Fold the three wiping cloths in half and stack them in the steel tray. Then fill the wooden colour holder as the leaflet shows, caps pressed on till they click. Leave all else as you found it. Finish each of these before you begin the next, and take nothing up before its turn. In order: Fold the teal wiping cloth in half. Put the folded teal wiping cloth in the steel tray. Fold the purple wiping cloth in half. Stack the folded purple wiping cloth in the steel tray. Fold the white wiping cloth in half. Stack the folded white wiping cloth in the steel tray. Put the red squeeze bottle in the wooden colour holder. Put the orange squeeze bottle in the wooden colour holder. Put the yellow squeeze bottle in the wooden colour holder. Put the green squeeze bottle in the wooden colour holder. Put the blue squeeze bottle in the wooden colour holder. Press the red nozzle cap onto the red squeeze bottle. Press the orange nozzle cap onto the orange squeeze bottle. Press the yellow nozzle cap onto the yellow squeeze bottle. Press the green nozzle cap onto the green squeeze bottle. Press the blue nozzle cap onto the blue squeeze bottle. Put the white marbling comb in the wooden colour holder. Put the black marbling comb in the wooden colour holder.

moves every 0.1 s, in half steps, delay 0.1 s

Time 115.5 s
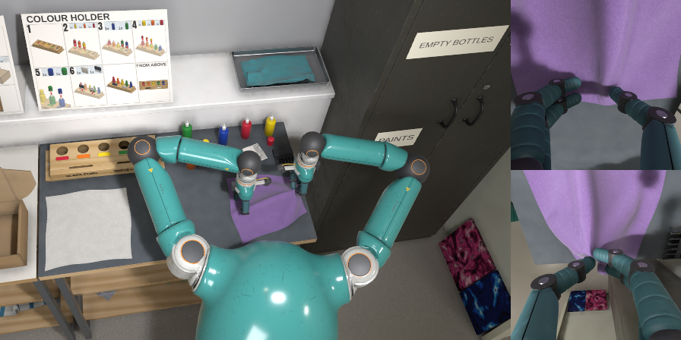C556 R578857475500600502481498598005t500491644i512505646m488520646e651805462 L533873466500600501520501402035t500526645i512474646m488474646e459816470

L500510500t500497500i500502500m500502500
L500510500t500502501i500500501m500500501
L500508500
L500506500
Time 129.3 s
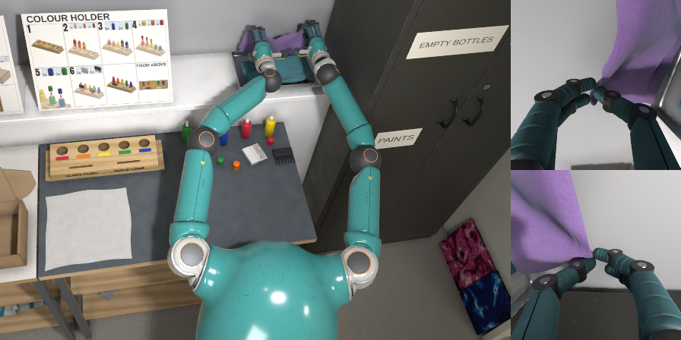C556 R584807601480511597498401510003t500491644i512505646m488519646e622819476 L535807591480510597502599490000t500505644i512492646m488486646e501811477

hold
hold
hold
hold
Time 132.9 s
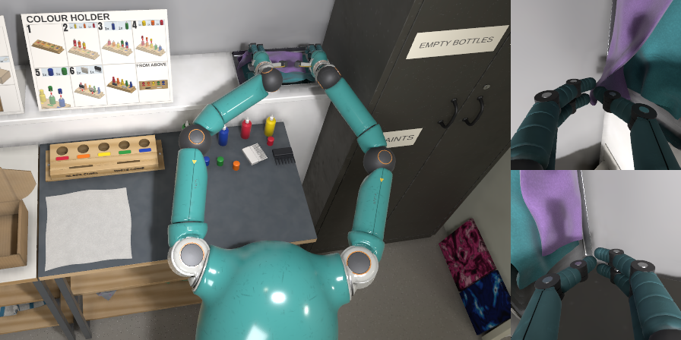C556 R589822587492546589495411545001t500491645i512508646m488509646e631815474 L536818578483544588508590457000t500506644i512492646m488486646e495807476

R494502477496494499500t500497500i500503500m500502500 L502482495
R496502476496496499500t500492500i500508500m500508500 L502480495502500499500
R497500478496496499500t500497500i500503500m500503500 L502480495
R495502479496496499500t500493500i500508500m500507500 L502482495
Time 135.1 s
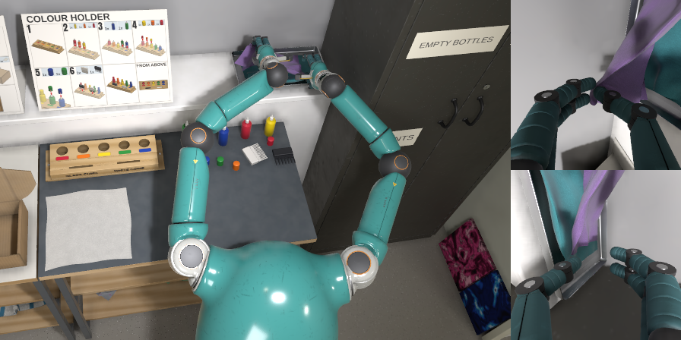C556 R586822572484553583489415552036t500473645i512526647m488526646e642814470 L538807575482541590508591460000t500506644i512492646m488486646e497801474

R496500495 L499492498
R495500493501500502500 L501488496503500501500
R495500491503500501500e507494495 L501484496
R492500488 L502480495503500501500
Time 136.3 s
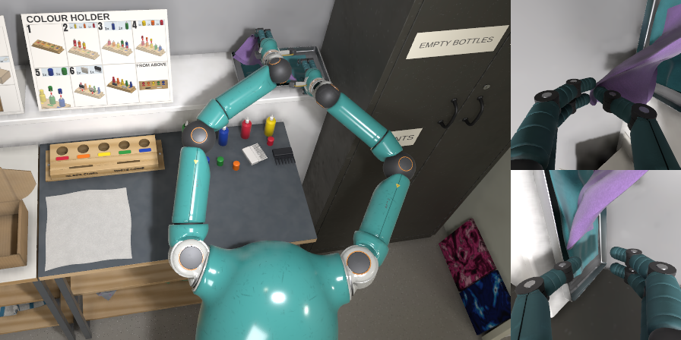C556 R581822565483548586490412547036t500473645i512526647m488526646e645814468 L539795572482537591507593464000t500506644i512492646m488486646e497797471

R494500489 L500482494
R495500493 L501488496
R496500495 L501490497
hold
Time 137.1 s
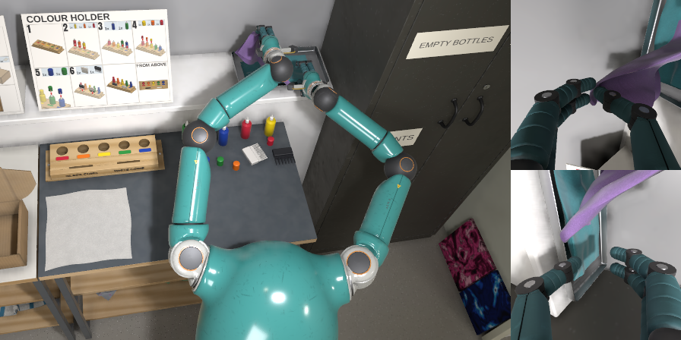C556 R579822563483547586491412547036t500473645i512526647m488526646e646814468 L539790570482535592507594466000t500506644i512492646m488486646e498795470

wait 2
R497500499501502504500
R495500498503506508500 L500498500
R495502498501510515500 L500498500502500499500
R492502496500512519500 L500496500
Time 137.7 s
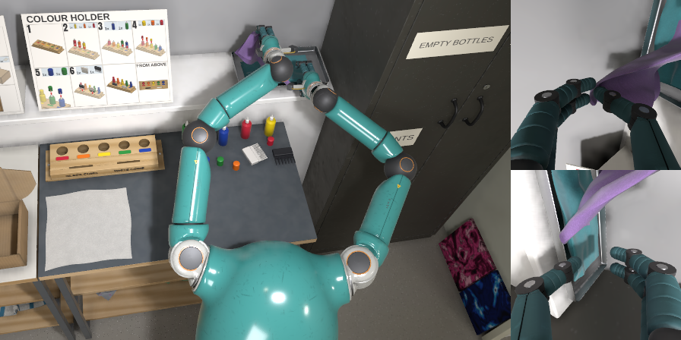C556 R579822563483546587494411546036t500473645i512526647m488526646e646814468 L539790570482535592507594466000t500506644i512492646m488486646e498795470

R489500493501514521500
R489500493502516523500t500501500i500499500 L500496500
R489502493502516525500e495504504
R489504493502516525500 L502496499
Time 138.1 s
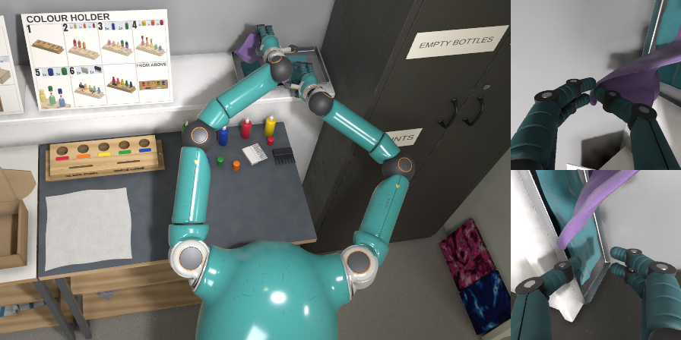C556 R577822562486543589513411545036t500473645i512526647m488526646e645816469 L539790570482534592507594466000t500506644i512492646m488486646e498795470

R489502493502516525500 L500496500
R489502493500516525500 L500496500
R490500495500518523500 L500496500501500502500
R489500493502518523500
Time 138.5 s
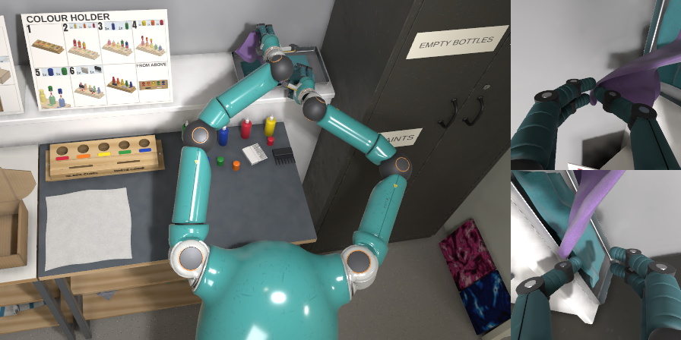C556 R575822560489539591535415540035t500474645i512525647m488526646e643818470 L539789571482534592507594466000t500506644i512492646m488486646e498794470

R489502493502516525500i500501500 L499496498
R490502495502516525500i500501500m500499500 L500496500502500499500
R489500493502516525500i500501500 L500496500
R489502493502516525500i500499500e484506508 L498498501
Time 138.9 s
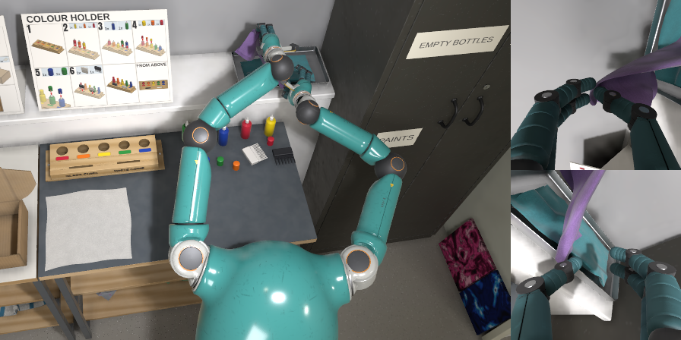C556 R573822559494536593555424533035t500474645i512526647m488526646e640820472 L539788570482533592506594467000t500506644i512492646m488486646e498794470

R489502493500518525500i500499500e483502506 L500496500
R487500494500518525500 L500496500
R490500495502516523500
R490500495502516523500 L500496500
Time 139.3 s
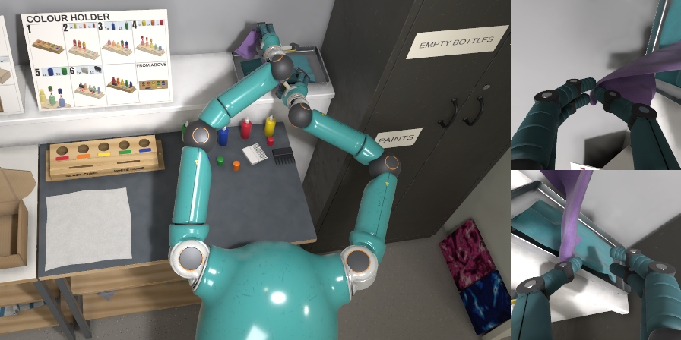C556 R570822558499534594573436524035t500474645i512525647m488525646e636822474 L539787570482533593506594467000t500506644i512492646m488486646e499794470

R492502494502516523500 L500496500
R492502494502514518500
R494500496501510515500 L500498500
R495500498501506510500
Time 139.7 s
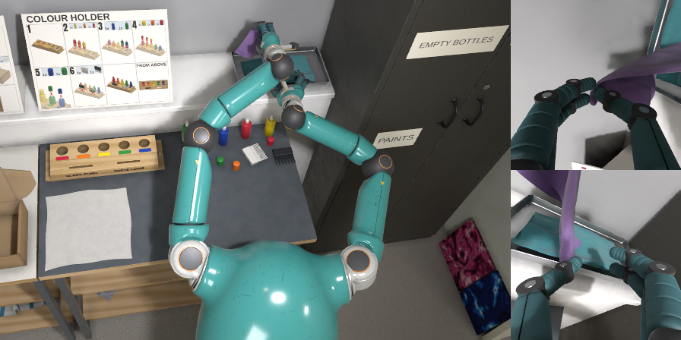C556 R569823556505533594584448514035t500474645i512525647m488525646e632824475 L539787570482533593506594467000t500506644i512492646m488486646e499794469

hold
hold
hold
hold
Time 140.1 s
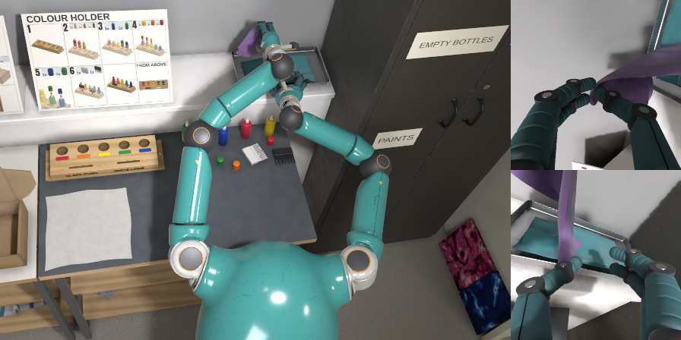C556 R568823556506533594587452511035t500474645i512525647m488525646e631825476 L539786570482533593506594467000t500506644i512492646m488486646e499794469

R499500498t500499500i500501500m500501500
R500498494t500497500i500503500m500503500
R500496489
R501496485498500501500t500496500i500504500m500504500
R498498484499500503500
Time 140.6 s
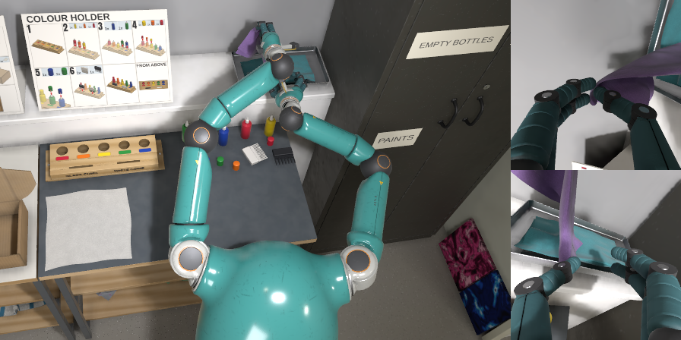C556 R568822554506533594587452511040t500471645i512527647m488528646e632825475 L539786570482533593506594467000t500506644i512492646m488486646e499794469

R493498487498500505500t500497500i500503500m500503500
R487502492497500510500
R481504494496498514500i500502500m500502500e494502502
R482506496495498515500e494502502
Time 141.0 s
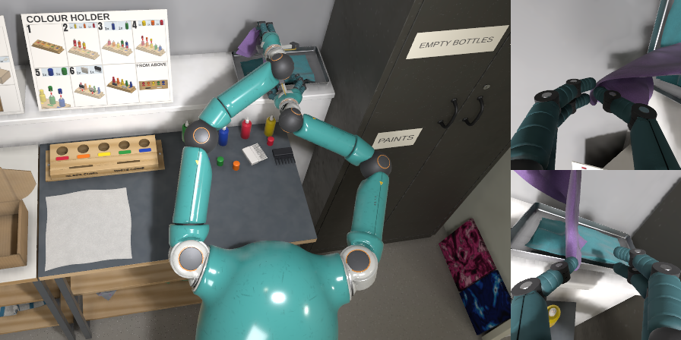C556 R566822552504535594590457512046t500468645i512531647m488531646e631825476 L539787570482533593506594467000t500506644i512492646m488486646e499794469

R480504498495498515500t500499500e492506503
R478506497496498514500i500501500m500501500e492508503
R480506497496500514500t500498500i500501500m500501500
R482506498496500512500t500499500
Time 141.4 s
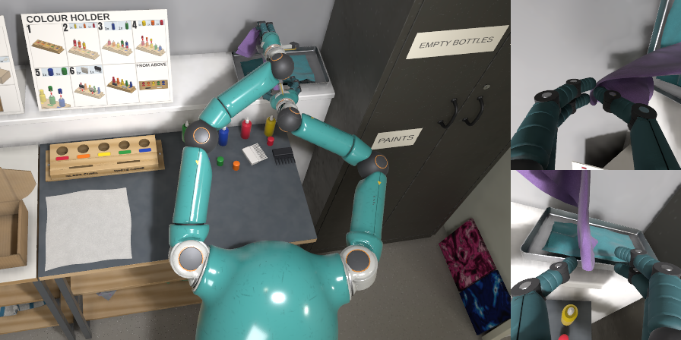C556 R561824551498538593593468515048t500467645i512532647m488532646e630826476 L539786570482533593506594467000t500506644i512492646m488486646e499794469

R487506498496498512500i500501500
R489502500497498510500
R491502499
R496502499499500503500
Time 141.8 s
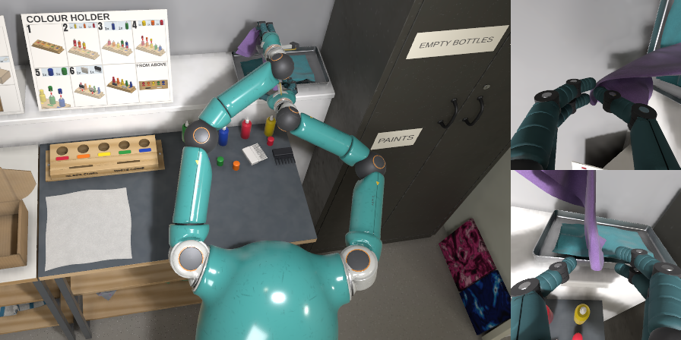C556 R558824551495540591596476516049t500467645i512532647m488532646e628827477 L539787570482533593506594467000t500506644i512492646m488486646e499794469

hold
R500500500
R500500500
hold
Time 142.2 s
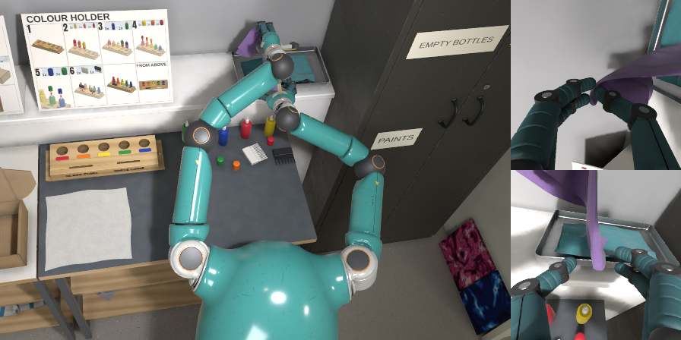C556 R558825551494540591596477516049t500467645i512532647m488532646e628828477 L539786570482533593506594467000t500506644i512492646m488486646e499794469

hold
hold
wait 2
R499502503
R500504506
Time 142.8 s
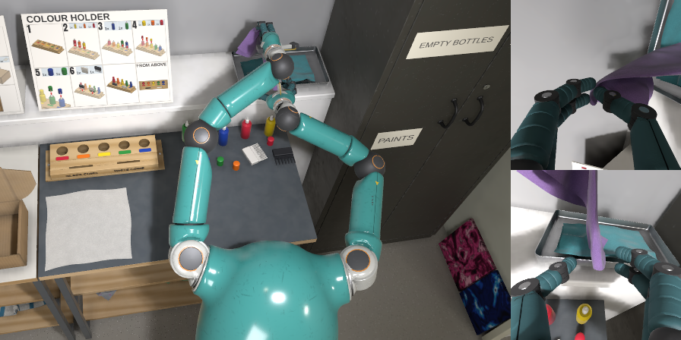C556 R558825551494540591596476516049t500467645i512532647m488532646e628828477 L539786570482533593506594467000t500506644i512492646m488486646e499794469

R500506511
R500508513t500501500i500499500
R499510515t500504500i500497500m500497500
R500512517t500502500i500498500m500498500
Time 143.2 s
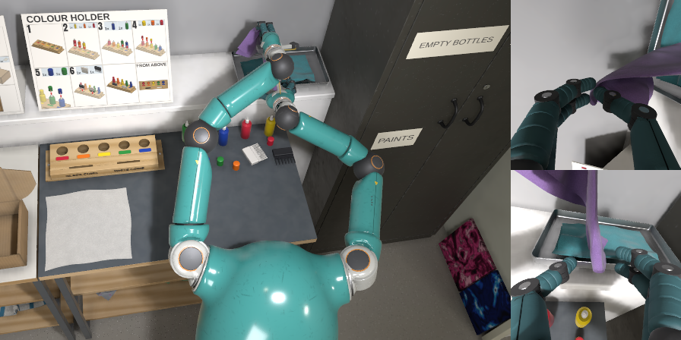C556 R558826553494540591596476516048t500467645i512532647m488532646e627828477 L539786570482533593506594467000t500506644i512492646m488486646e499794469

R500512519t500503500i500497500m500497500
R498512520t500501500i500499500m500500501
R498512520t500500499m500499500
R500512519t500499500e498500501
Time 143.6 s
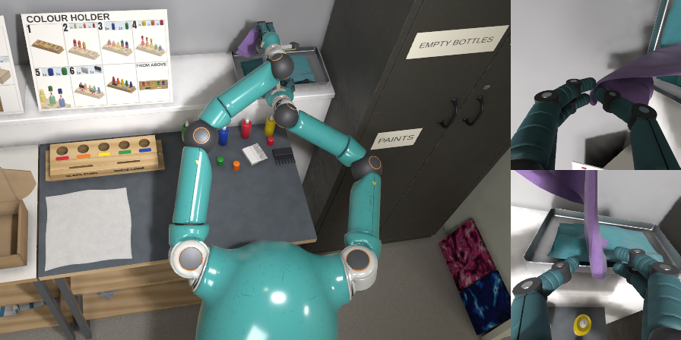C556 R558829557494540591596476516043t500470645i512530647m488530647e626830477 L539786570482533593506594467000t500506644i512492646m488486646e499794469

R502510516t500500501
R501508515t500500501
R500506511t500501500
R498504507
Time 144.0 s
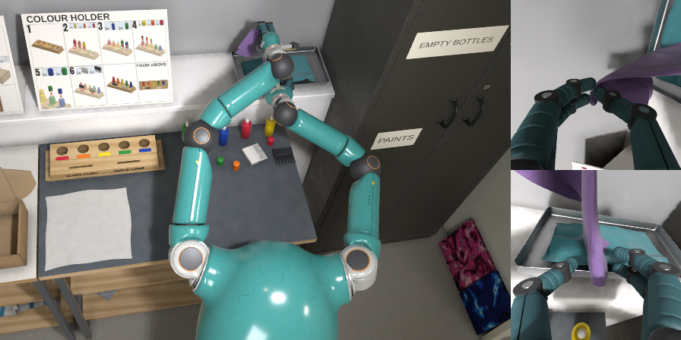C556 R558831561494540591596476516043t500469646i512530647m488529646e625831477 L539786570482533593506594467000t500506644i512492646m488486646e499794469

R499502503
hold
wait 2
Rt500505500i500495500m500495500
hold
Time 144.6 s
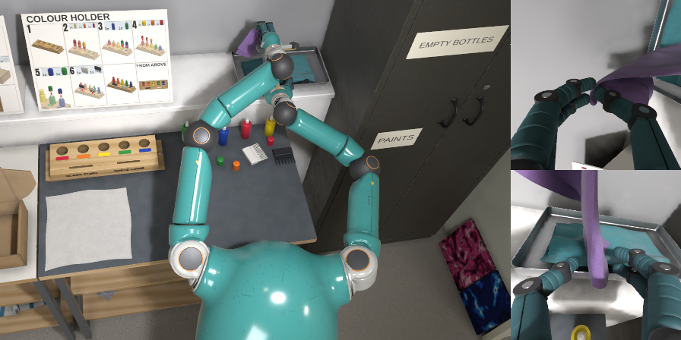C556 R558832562494540591596476516043t500470646i512530647m488529646e625831478 L539786570482533593506594467000t500506644i512492646m488486646e499794469

Rt500505500i500495500
Rt500505500i500495500m500495500
Rt500505500i500495500
Rt500505500i500495500m500495500
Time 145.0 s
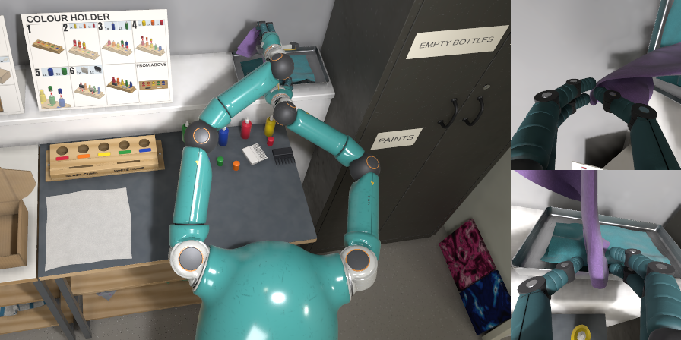C556 R558832562494540591596476516031t500476646i512524647m488524646e625831478 L539786570482533593506594467000t500506644i512492646m488486646e499794469

Rt500505500i500495500m500495500
Rt500505500i500495500
Rt500505500i500495500m500495500
Rt500505500i500495500m500495500
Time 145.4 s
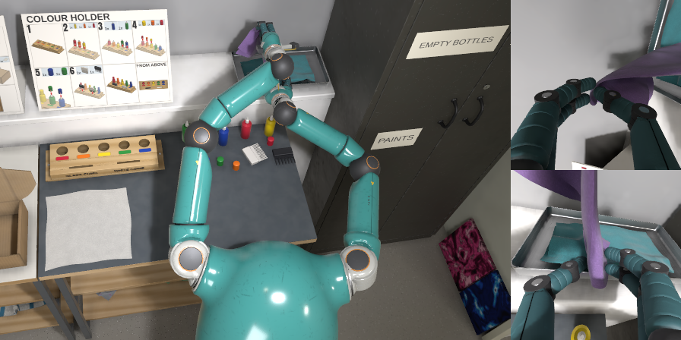C556 R558832562494540591596476516019t500482646i512518647m488519646e625831478 L539786570482533593506594467000t500506644i512492646m488486646e499794469

Rt500505500i500495500
Rt500505500i500495500m500495500
Rt500505500i500495500m500495500
Rt500505500i500495500m500495500
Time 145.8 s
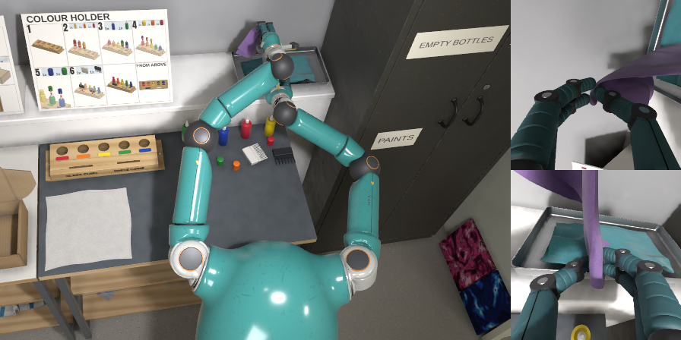C556 R558832562494540591596476516008t500488646i512513647m488514646e625831478 L539786570482533593506594467000t500506644i512492646m488486646e499794469

Rt500505500i500495500m500495500
Rt500505500i500495500m500495500
Rt500506500i500494500m500495500
Rt500503499i500493499m500494499
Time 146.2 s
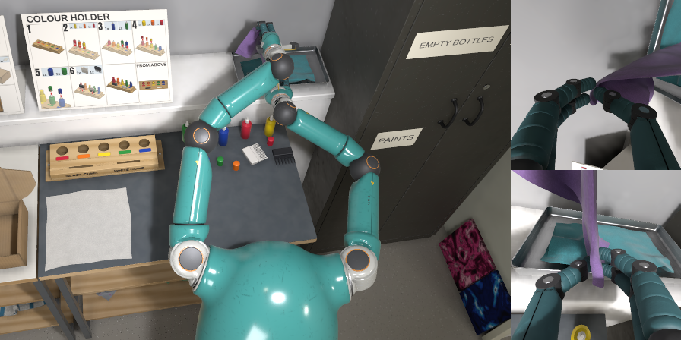C556 R558831562494540591596476516000t500492646i512509648m488509647e625831478 L539786570482533593506594467000t500506644i512492646m488486646e499794469

Rt500502499i500491499m500492499
Rt500502498i500495498m500492499
Rt500506497i500495497m500496498
Rt500511496i500493496m500494497
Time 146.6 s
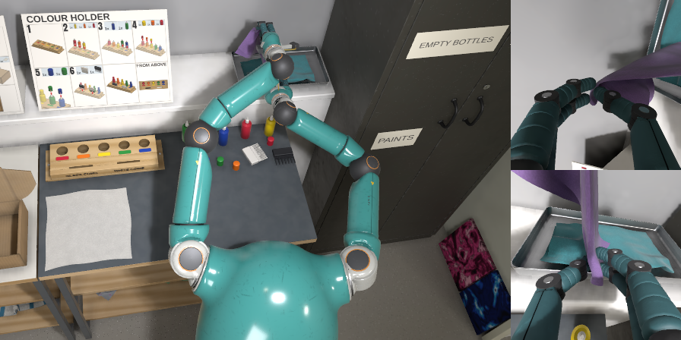C556 R558831562494540591596476516000t500490648i512506649m488507648e625831478 L539787570482533593506594467000t500506644i512492646m488486646e499794469

Rt500512495i500491496m500494496
hold
Rt500511496
hold
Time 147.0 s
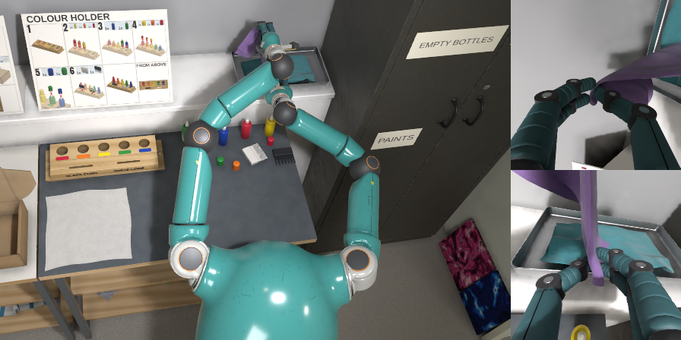C556 R558831562494540591596476516000t500491647i512507648m488508648e625831478 L539787570482533593506594467000t500506644i512492646m488486646e499794469

hold
Rm500492497
hold
R503498503501498497500
R508494504502496493500
R515488505502494489500
R517484507503492484500 L498498501
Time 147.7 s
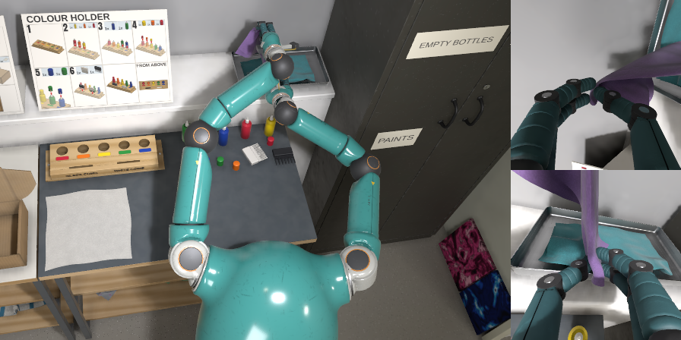C556 R559831562494540591595474518000t500492647i512507648m488508648e626831477 L539787570482533593506594467000t500506644i512492646m488486646e499794469

R520480508503492480500
R522478507503490478500
R524478508503490478500 L499500503
R525478510505490477500
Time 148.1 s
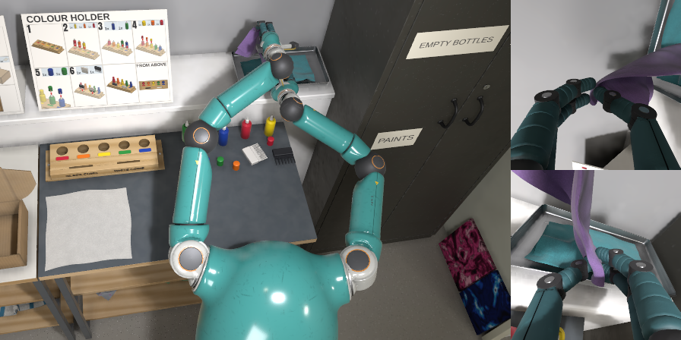C556 R563827564494539592589460523000t500492647i512507648m488508648e629827477 L539786571482533593506594467000t500506644i512492646m488486646e499794469

R525478510505490477500e520474491
R525478510503488478500e520474491
R523478511503490480500 L498502501
R521482512503490478500 L499506503
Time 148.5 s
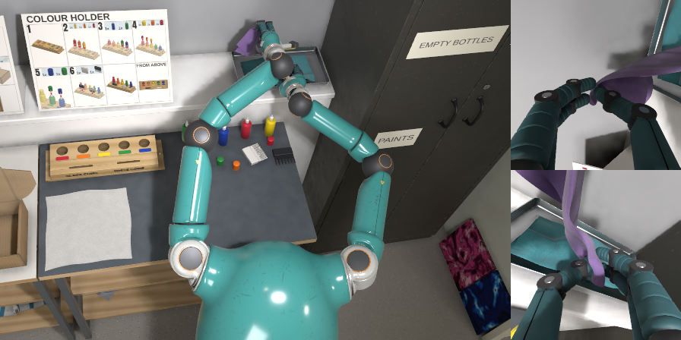C556 R568822566493538592578445529000t500492647i512507648m488508648e633822475 L539786571482533593506594468000t500506644i512492646m488486646e499793469

R524478513503490478500 L497504503
R524478515503490480500 L498506501
R522480515503490480500 L500508500
R522480515505490479500 L499508503
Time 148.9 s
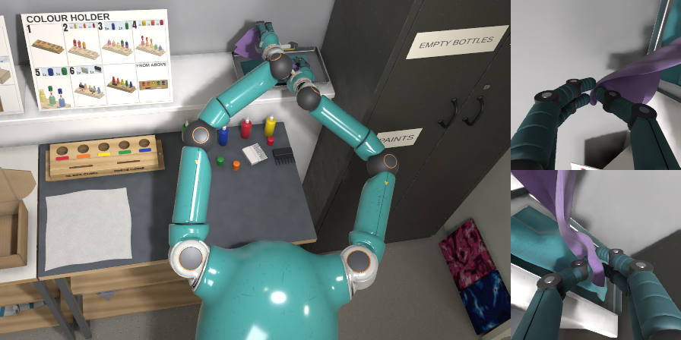C556 R573817569492537593566432533000t500492647i512507648m488508648e635820474 L538787571482533593506594467000t500506644i512492646m488486646e498794470

R522480515503490480500 L499508503
R522482515503490480500 L499508503498500501500
R522480515503492480500 L499508503
R522480515503492480500 L501510502
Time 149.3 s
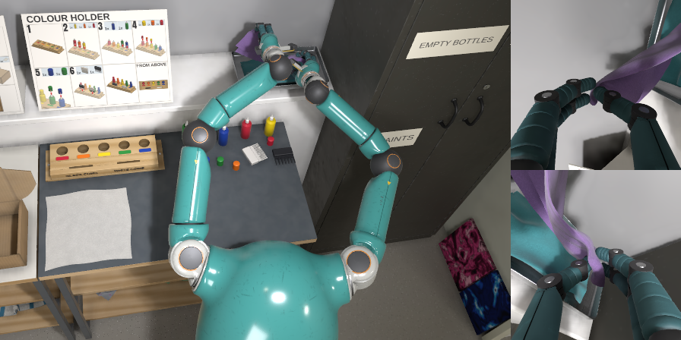C556 R578813572491536593551422535000t500492647i512507648m488508648e637817472 L538789572482534592506594467000t500506644i512492646m488486646e498795470

R518478515505490479500 L500512500
R516480516505490479500 L498512501499500498500
R514480516503490478500 L499514503
R513480514503490478500 L501516502
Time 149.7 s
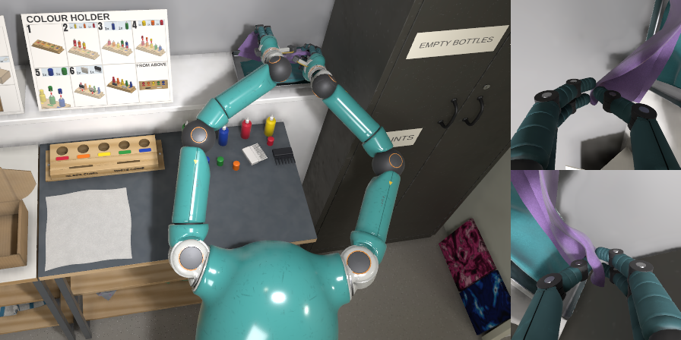C556 R583809576490535593536414536000t500492647i512507648m488508648e637815472 L538792572482534592507594467000t500506644i512492646m488486646e497795471

R511480513505490477500 L501516502
R510480516505490477500 L501516502
R507480514503488478500e490482497 L501516502
R509480514505488477500e494484496 L500516500
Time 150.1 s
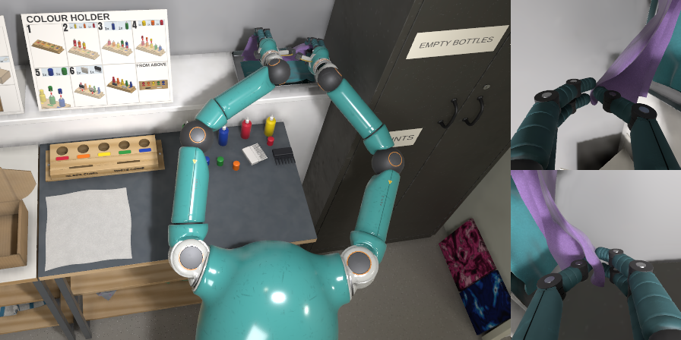C556 R585804579489534593517408536000t500492647i512507648m488508648e636812471 L538795572482534592507594466000t500506644i512492646m488486646e496797471

R511482513503492480500e489488500 L500514500
R508484512502492482500e489490500 L499512503
R505488507502494487500 L499510503
R502492506503496490500 L500508500
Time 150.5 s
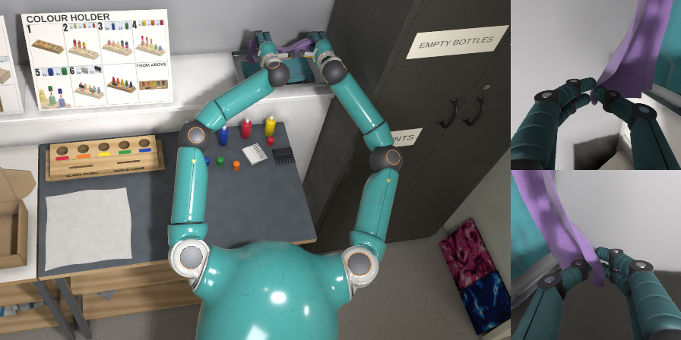C556 R587800582487534593500406535000t500492647i512507648m488508648e634809471 L538798573482534592507594466000t500506644i512492646m488486646e495798472

hold
hold
hold
R502500499
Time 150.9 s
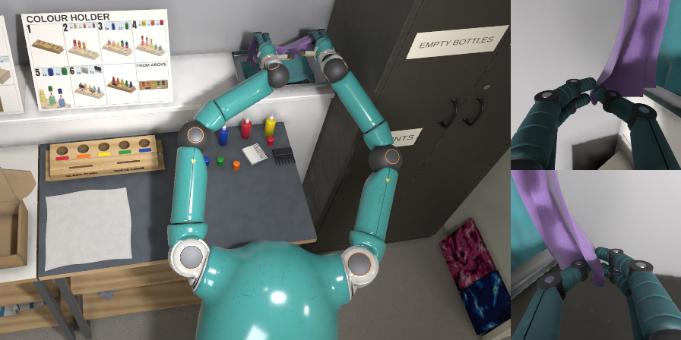C556 R587799583486534593495406534000t500492647i512507648m488508648e633809471 L538799573482534592507594466000t500506644i512492646m488486646e495798472

hold
hold
hold
hold
